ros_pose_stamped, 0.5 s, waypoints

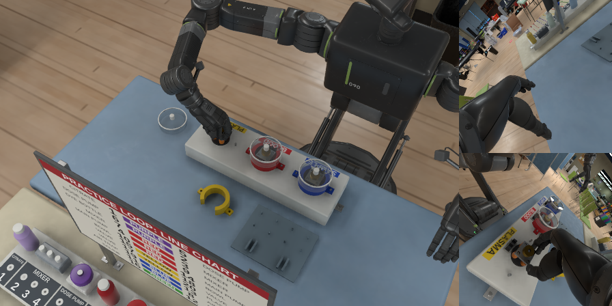R 414 -344 106, -1 0 -100, -13 99 1, 32, tips 15 23 125, 24 72 125, 6 69 125, -10 40 66, -21 39 59. L 440 328 179, 0 0 -100, -100 0 0, 96, tips 15 12 123, 21 -106 124, 4 -106 125, -13 -107 122, -28 -104 102. Base. Camera 1130 147 1200, -50 -31 -81, -53 85 0
right_pose: {position: {x: 0.4139, y: -0.3439, z: 0.1065}, orientation: {x: 0.067, y: -0.998, z: -0.002, w: 0.003}}
right_gripper: {position: 0.0321}
right_thumb: {thumb_x: 0.0153, thumb_y: 0.0235, thumb_z: 0.1246}
right_index: {index_x: 0.0239, index_y: 0.0725, index_z: 0.1254}
right_middle: {middle_x: 0.0064, middle_y: 0.0687, middle_z: 0.1250}
right_ring: {ring_x: -0.0098, ring_y: 0.0400, ring_z: 0.0662}
right_little: {little_x: -0.0210, little_y: 0.0392, little_z: 0.0594}
left_pose: {position: {x: 0.4397, y: 0.3275, z: 0.1786}, orientation: {x: 0.708, y: -0.707, z: 0.000, w: 0.001}}
left_gripper: {position: 0.0960}
left_thumb: {thumb_x: 0.0151, thumb_y: 0.0120, thumb_z: 0.1231}
left_index: {index_x: 0.0211, index_y: -0.1057, index_z: 0.1242}
left_middle: {middle_x: 0.0040, middle_y: -0.1062, middle_z: 0.1253}
left_ring: {ring_x: -0.0125, ring_y: -0.1069, ring_z: 0.1215}
left_little: {little_x: -0.0281, little_y: -0.1044, little_z: 0.1022}
base: {forward: 0.0000, left: 0.0000, turn_left: 0.000}

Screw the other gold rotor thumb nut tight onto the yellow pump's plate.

right_pose: {position: {x: 0.3947, y: -0.3391, z: 0.1064}, orientation: {x: 0.077, y: -0.997, z: 0.002, w: 0.001}}
right_gripper: {position: 0.0308}
right_thumb: {thumb_x: 0.0157, thumb_y: 0.0242, thumb_z: 0.1241}
right_index: {index_x: 0.0233, index_y: 0.0689, index_z: 0.1248}
right_middle: {middle_x: 0.0064, middle_y: 0.0694, middle_z: 0.1255}
right_ring: {ring_x: -0.0098, ring_y: 0.0401, ring_z: 0.0663}
right_little: {little_x: -0.0214, little_y: 0.0392, little_z: 0.0589}
left_pose: {position: {x: 0.4386, y: 0.3269, z: 0.1796}, orientation: {x: 0.708, y: -0.707, z: -0.001, w: 0.001}}
base: {forward: 0.0001, left: -0.0001, turn_left: 0.000}
